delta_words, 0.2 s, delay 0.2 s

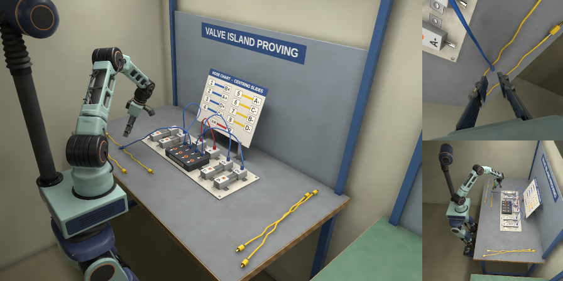R -417 788 1517, -41 91 3, -8 0 -100, 30. Base. Camera 899, 1 48 88, 100 -2 0

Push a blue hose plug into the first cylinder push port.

R left 13 down 38 away 2 tipaway 1 cw 5 tipleft 6 B500500500
